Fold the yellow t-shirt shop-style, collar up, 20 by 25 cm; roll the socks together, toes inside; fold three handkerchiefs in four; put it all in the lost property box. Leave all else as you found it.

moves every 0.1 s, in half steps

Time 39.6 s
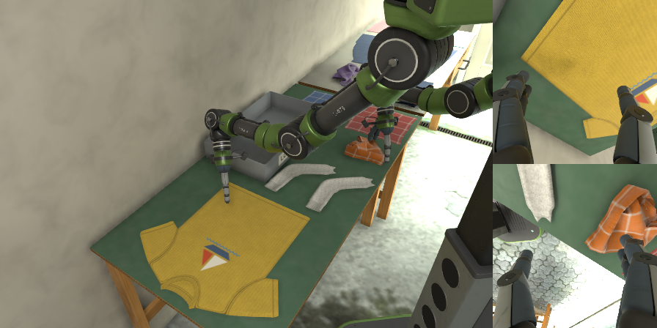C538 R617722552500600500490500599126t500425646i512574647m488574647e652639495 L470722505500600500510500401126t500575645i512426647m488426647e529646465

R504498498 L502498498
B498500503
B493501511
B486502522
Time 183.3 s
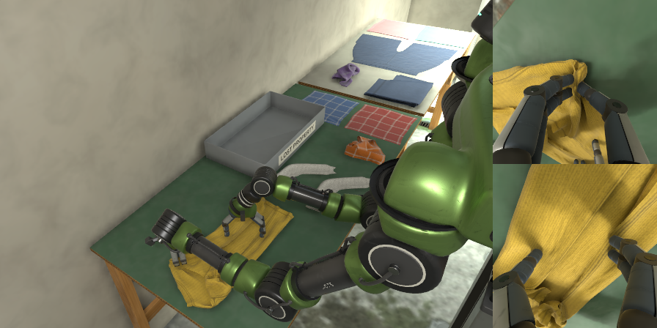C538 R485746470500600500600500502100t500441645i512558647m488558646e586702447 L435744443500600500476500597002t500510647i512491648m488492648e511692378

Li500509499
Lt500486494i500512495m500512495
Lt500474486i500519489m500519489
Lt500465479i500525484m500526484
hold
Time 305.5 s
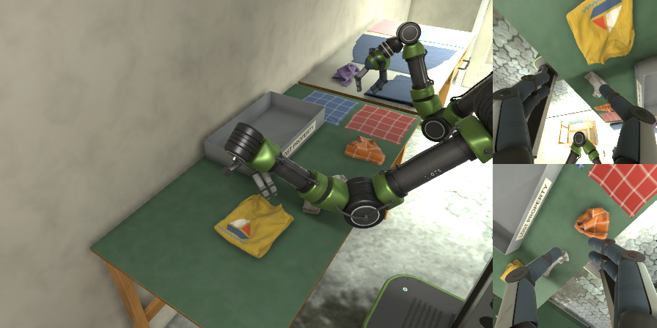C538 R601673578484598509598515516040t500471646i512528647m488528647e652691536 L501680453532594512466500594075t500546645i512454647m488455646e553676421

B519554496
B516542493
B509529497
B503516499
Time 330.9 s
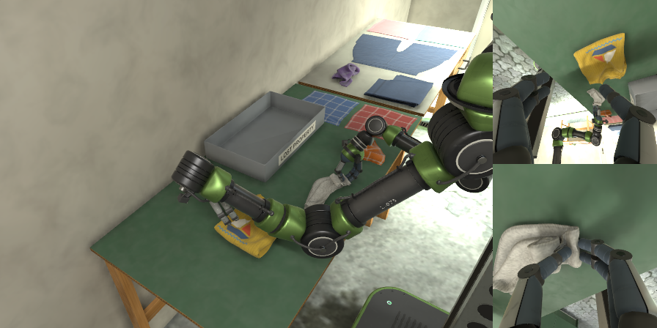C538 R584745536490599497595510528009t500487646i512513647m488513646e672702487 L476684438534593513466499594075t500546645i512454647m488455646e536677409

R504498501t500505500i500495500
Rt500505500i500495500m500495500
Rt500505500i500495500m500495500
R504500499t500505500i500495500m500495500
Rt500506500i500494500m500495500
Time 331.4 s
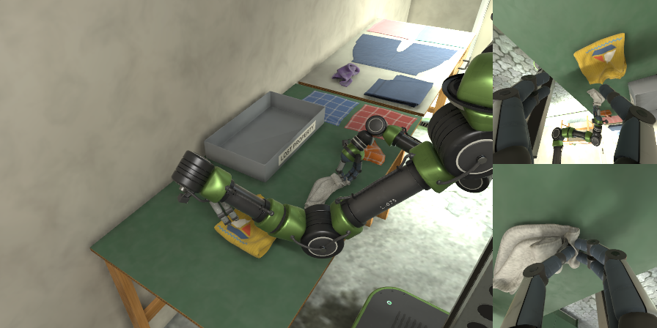C538 R585745536490599497595510528000t500492646i512508647m488508647e672702486 L476684438534593513466499594075t500546645i512454647m488455646e536677409

Rt500507499i500494499m500494499
Rt500502499i500493499m500493499
Rt500507497i500495498m500495498
Rt500511495i500491496m500492496
Rt500516493i500489495m500490495
Ri500489495m500489495
hold
Rt500515493
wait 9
R498490500503500492500
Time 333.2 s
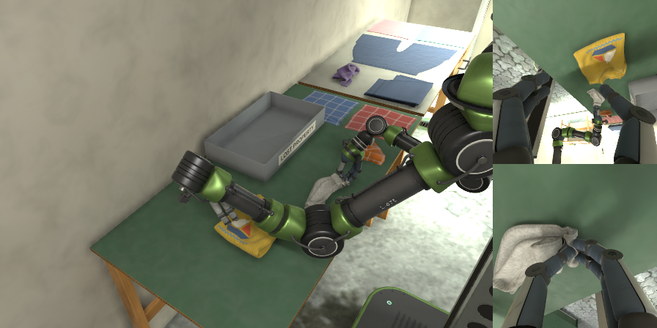C538 R585745536490599497595510528000t500493647i512506648m488506648e672702486 L476684438534593513466499594075t500546645i512454647m488455646e536677409

R494482499506498483500
R487476496509498475500
R487476494509498473500
R485476492509498473500
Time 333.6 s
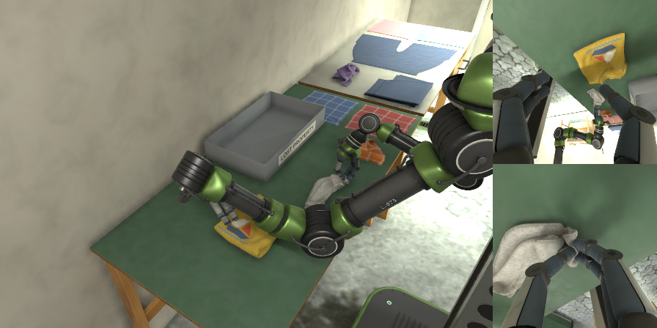C538 R583742535503600501596496529000t500493647i512506648m488506648e668702490 L476684438534593513466499594075t500546645i512454647m488455646e536677409

R485480492509498473500
R481484492510496468500
R479486493511496464500
R475488491513494462500
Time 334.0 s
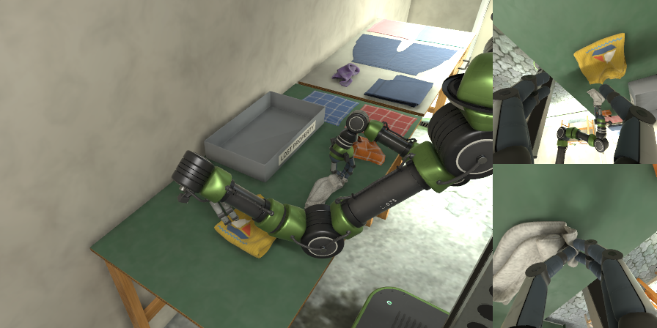C538 R580739534521597507593478531000t500493647i512506648m488506648e660702495 L476684438534593513466499594075t500546645i512454647m488455646e536677409

R474490489515494460500
R472492487515494460500
R472494487515494460500
R474498487515494460500
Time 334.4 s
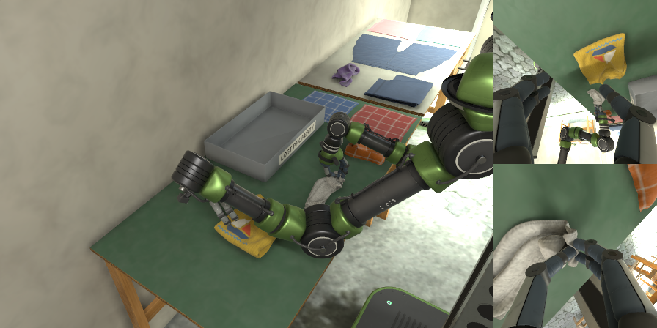C538 R576738533542589516584455531000t500493647i512506648m488506648e648700499 L476684438534593513466499594075t500546645i512454647m488455646e536677409

R474500489515494460500
R474504489515494460500
R474506489515494462500
R474510489517494461500
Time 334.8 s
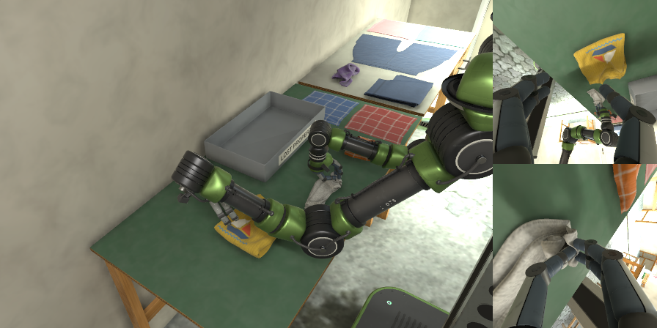C538 R572739531561575525570434529000t500493647i512506648m488506648e635697501 L476684438534593513466499594075t500546645i512454647m488455646e536677409

R478512489515494464500
R485510492513496474500
R493504495506498485500
hold
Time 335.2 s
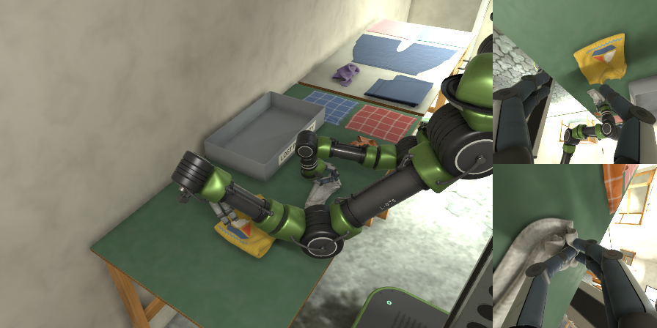C538 R569740530571564530559423525000t500494647i512506648m488506648e626693500 L476684438534593513466499594075t500546645i512454647m488455646e536677409

hold
hold
hold
hold
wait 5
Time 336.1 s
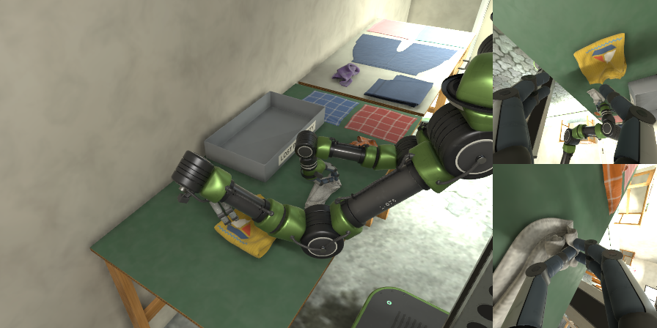C538 R570740530571564530559423525000t500494647i512506648m488506648e625693500 L476684438534593513466499594075t500546645i512454647m488455646e536677408

R498502498500498502500
R494504497500496502500
R489504493500494502500
R489504493500492500500
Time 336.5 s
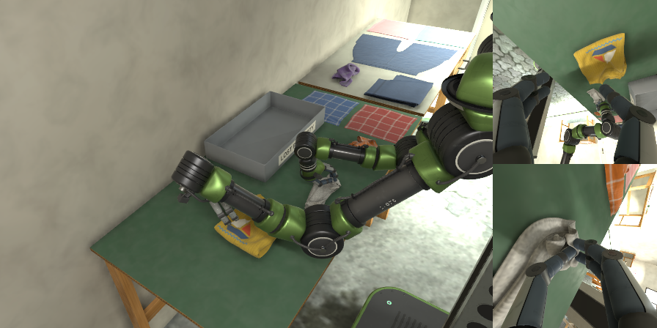C538 R568741529570564532559423527000t500494647i512506648m488506648e625693500 L476684438534593513466499594075t500546645i512454647m488455646e536677408

R489504493500492500500
R489504493
R493502495500496502500
hold
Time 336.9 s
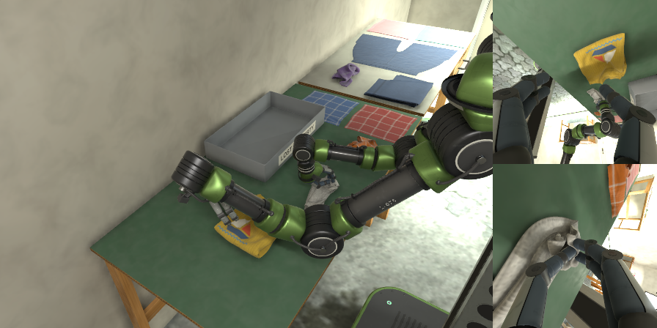C538 R566741528568564534558423528000t500494647i512506648m488506648e624692500 L476684438534593513466499594075t500546645i512454647m488455646e536677409

hold
hold
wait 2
R500500502498500502500
R500500500494498513500t500510495i500493496m500493496
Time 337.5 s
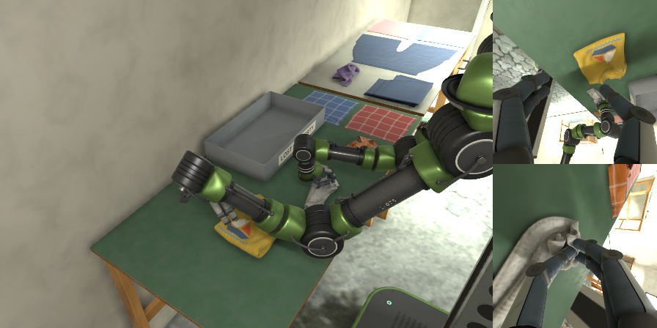C538 R566741528568565535558424529000t500494647i512506648m488506648e624692499 L476684438534593513466499594075t500546645i512454647m488455646e536677409

R498502498487496524500t500496498i500506498m500506498
R498502496482494533500t500481499i500519499m500519499
R498502496479494537500t500476500i500522500m500522500
R496500497479494537500t500476500i500520500m500519500
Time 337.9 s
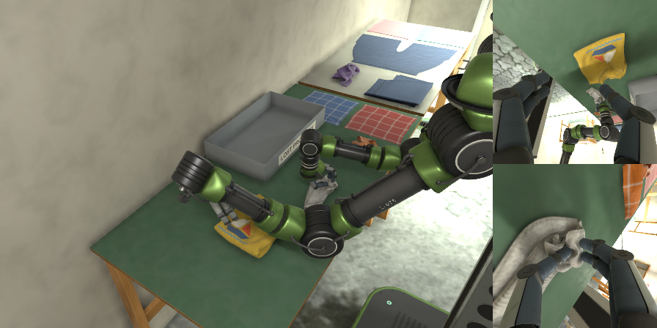C538 R565742528556577530568436536019t500483645i512519647m488520647e630695500 L476684438534593513466499594075t500546645i512454647m488455646e536677409

R495500495479494539500t500480500i500510500m500510500
R495502495479494537500t500481501
R497504494479494537500t500483501m500501500
R497504494477494537500t500485501
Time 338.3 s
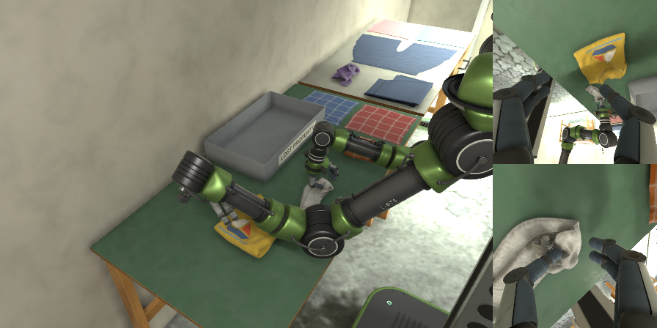C538 R563742527537590522578457545041t500471644i512529647m488529647e638698500 L476684438534593513466499594075t500546645i512454647m488455646e536677409

R497506494477494537500t500487502
R497506494476494535500t500489502
R497504494478494533500t500492502
R497502494485494524500t500495502
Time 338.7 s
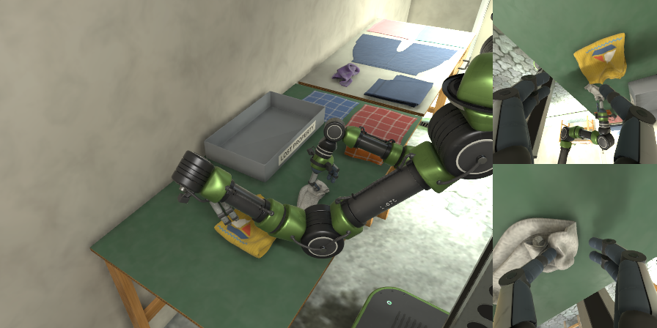C538 R562742526517598511583480552050t500462645i512529647m488529647e647700499 L476684438534593513466499594075t500546645i512454647m488455646e536677409

R497502494492494513500t500498501
R498502496t500501501
Rt500503501
Rt500505500
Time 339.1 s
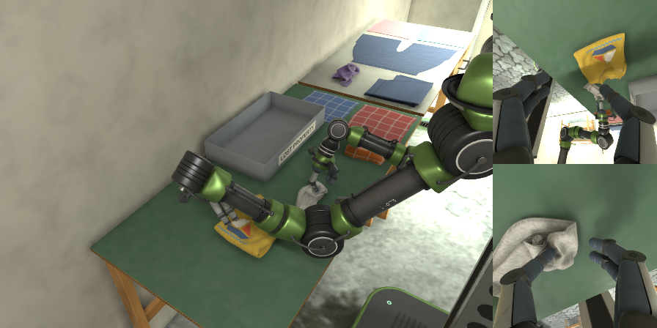C538 R561742525511599508583487555049t500462646i512529647m488529647e649700499 L476684438534593513466499594075t500546645i512454647m488455646e536677408

Rt500505500
Rt500505500
Rt500505500
hold
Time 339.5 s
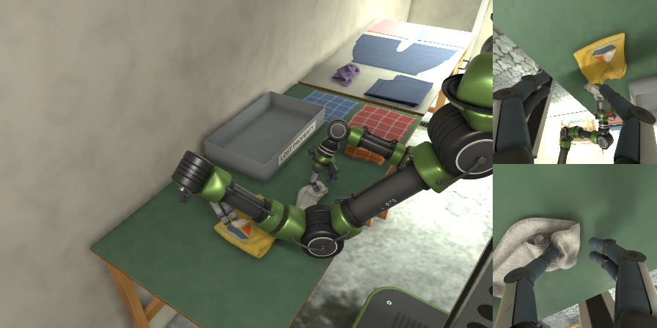C538 R561742525511599508583487555044t500468646i512529647m488529647e649700499 L476684438534593513466499594075t500546645i512454647m488455646e536677408

R502500500t500503499
hold
Rt500502499
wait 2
R502494502
R502488502
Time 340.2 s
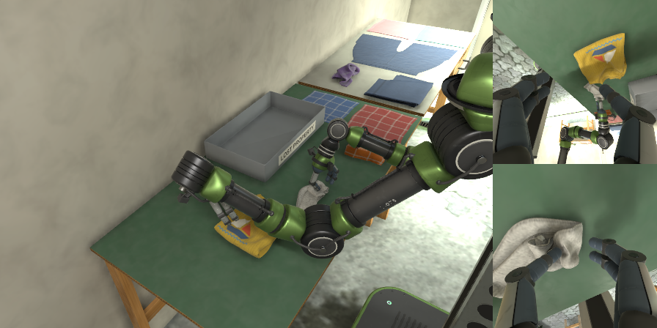C538 R561742525511599508583486555041t500471645i512529647m488529647e648700499 L476684438534593513466499594075t500546645i512454647m488455646e536677408

R502478500t500499500
R502470500500498500500
R500462498500494500500
R496452497500488500500
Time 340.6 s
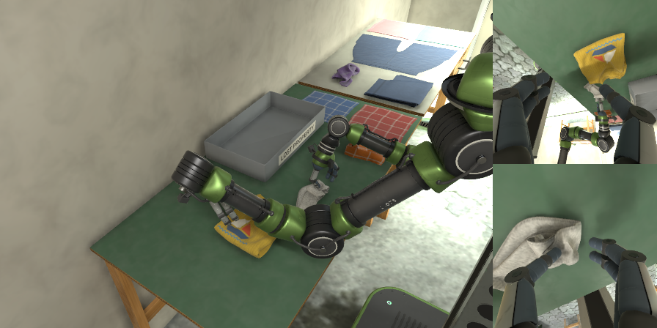C538 R561738525511599508582486556041t500471645i512529647m488529647e648700499 L476684438534593513466499594075t500546645i512454647m488455646e536677408

R491442491500486500500
R491440489500486500500
R493456491
hold
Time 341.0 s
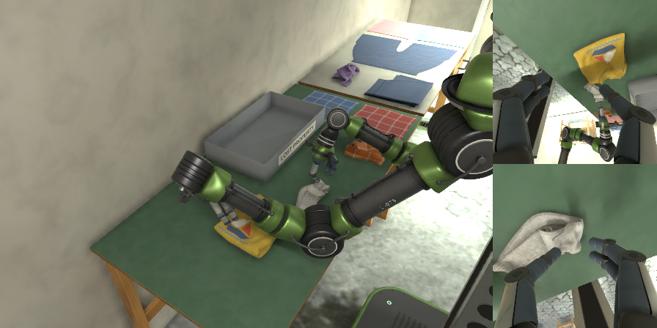C538 R559730523511599509578486561041t500471645i512529647m488529647e644699500 L476684438534593513466499594075t500546645i512454647m488455646e536677408

hold
hold
hold
R509504509495502507500t500504500i500495500m500495500
R514508516490504513500
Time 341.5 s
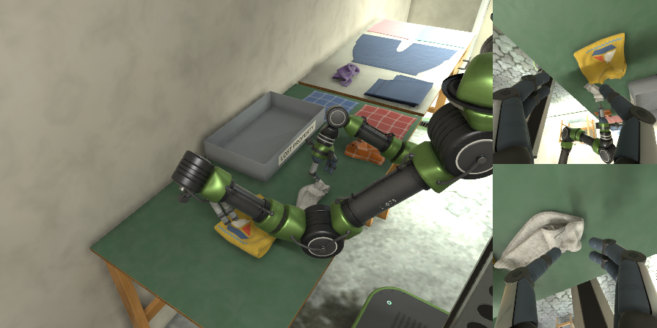C538 R559729523510599508578487562040t500471645i512528647m488529647e644699501 L476684438534593513466499594075t500546645i512454647m488455646e536677408

R521514521484506518500t500504500i500495500m500495500
R519516520484508520500t500504500i500495500m500495500
R518520518484508520500t500501500i500499500m500499500
R514522514485508522500t500505499i500496499m500496499
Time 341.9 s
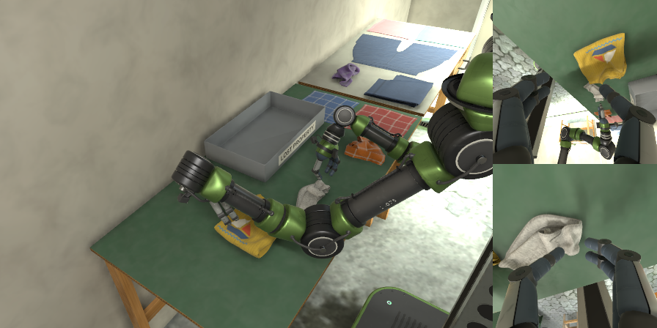C538 R561731526500600500581500559030t500476645i512523647m488523647e650701500 L476684438534593513466499594075t500546645i512454647m488455646e536677408

R511526511483508522500t500501500i500499500m500499500
R509528509484508520500t500504499i500496499m500496499
R507532505490506513500t500500501i500500501m500499501
R502536500t500502500i500498500m500498500
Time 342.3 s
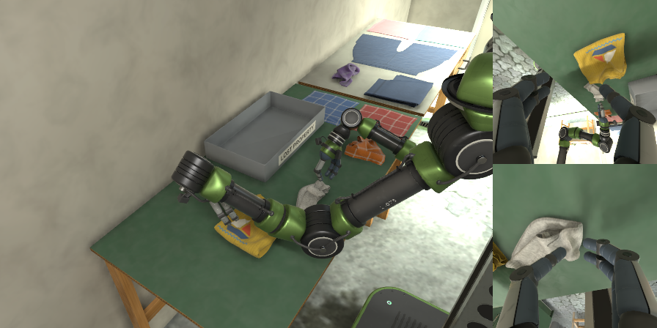C538 R562736528489599492582514555024t500479645i512520646m488520646e656701498 L476684438534593513466499594075t500546645i512454647m488455646e536677408

R500538498t500498501i500501501m500501501
R499536496t500499500
R500532498i500501500m500501500
R502526498
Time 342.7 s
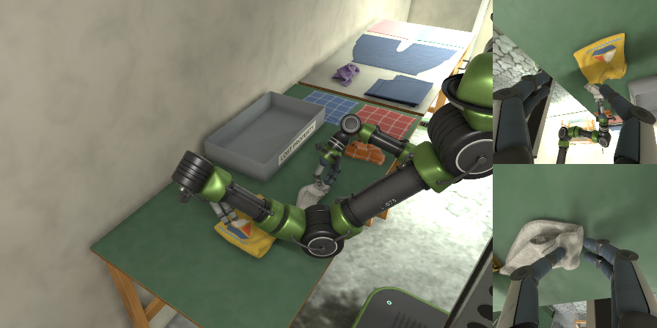C538 R562742527488599491582515555026t500478645i512521647m488521647e657702498 L476684438534593513466499594075t500546645i512454647m488455646e536677408

R502518500
R502512500
R502506500
R502504500
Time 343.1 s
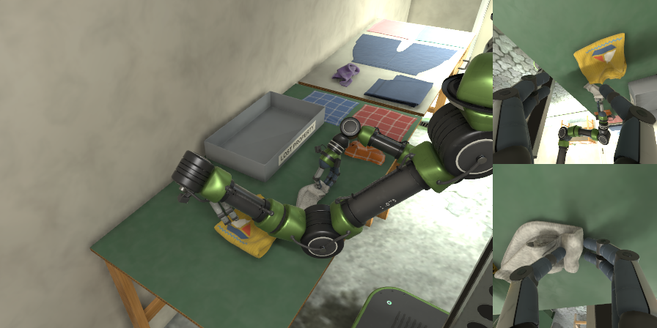C538 R562745527488599491582515555026t500478645i512521647m488521647e657702497 L476684438534593513466499594075t500546645i512454647m488455646e536677408

hold
hold
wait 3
Rt500503501i500495500m500496500
Rt500504500m500495500
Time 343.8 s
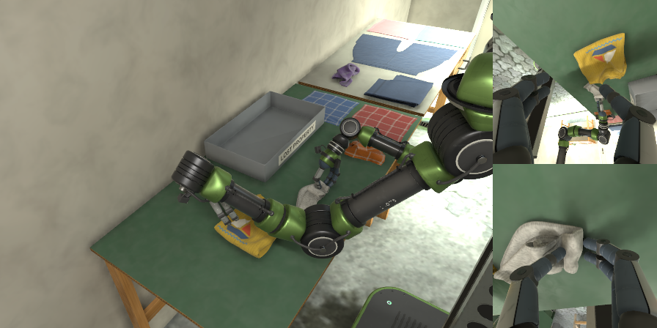C538 R562745527488599491582515555025t500478645i512520647m488521647e657702497 L476684438534593513466499594075t500546645i512454647m488455646e536677408

Rt500504500i500495500
Rt500505500i500494500m500495500
Rt500505500i500495500m500495500
Rt500505500i500495500m500495500
